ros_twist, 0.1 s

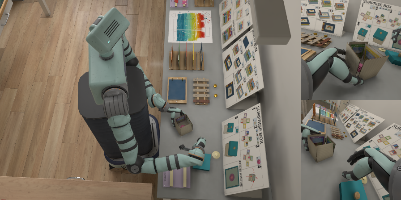R 399 -345 99, -17 29 -94, 78 62 5, 30, tips 13 18 104, 20 61 105, 6 61 105. L 343 -174 20, 21 -79 -57, -96 -28 4, 45, tips 13 1 104, 19 -88 103, 6 -26 77. Base. Camera 182 -855 1603, 0 48 -88, 99 -11 -6

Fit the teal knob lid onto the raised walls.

right_twist: {linear: {x: 0.041, y: -0.153, z: -0.054}, angular: {x: 0.39, y: 0.22, z: -1.40}}
right_gripper: {position: 0.030}
right_thumb: {thumb_x: 0.000, thumb_y: 0.000, thumb_z: 0.000}
right_index: {index_x: 0.000, index_y: 0.000, index_z: 0.000}
right_middle: {middle_x: 0.000, middle_y: 0.000, middle_z: 0.000}
left_twist: {linear: {x: 0.000, y: 0.000, z: 0.000}, angular: {x: 0.00, y: 0.00, z: 0.00}}
left_gripper: {position: 0.031}
left_thumb: {thumb_x: 0.000, thumb_y: 0.000, thumb_z: 0.000}
left_index: {index_x: 0.000, index_y: 0.000, index_z: 0.000}
left_middle: {middle_x: 0.000, middle_y: 0.000, middle_z: 0.000}
cmd_vel: {linear: {x: 0.000, y: 0.000}, angular: {z: 0.00}}
